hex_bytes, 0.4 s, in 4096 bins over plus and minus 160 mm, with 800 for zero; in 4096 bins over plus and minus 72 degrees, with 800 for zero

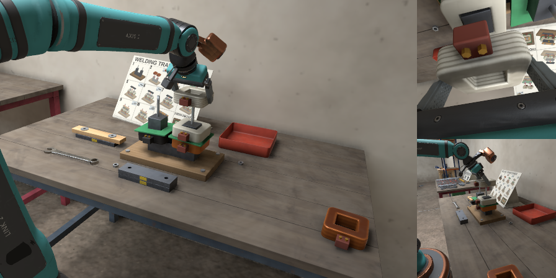R -26 276 988, 20 82 53, -93 -1 37, 104. Camera 520, 3 39 92, 100 -8 0

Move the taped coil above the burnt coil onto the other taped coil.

99F7EEA537DD80A815258
